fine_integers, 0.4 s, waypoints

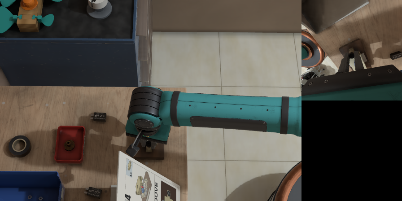R 730 -134 66, 0 0 -100, 96 -27 0, 16. Camera 719 406 1363, 0 -46 -89, -100 3 -2
73005,-13362,6611,25070,18911,42,1570

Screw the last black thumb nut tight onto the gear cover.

73000,-13389,6586,29126,11767,19,0
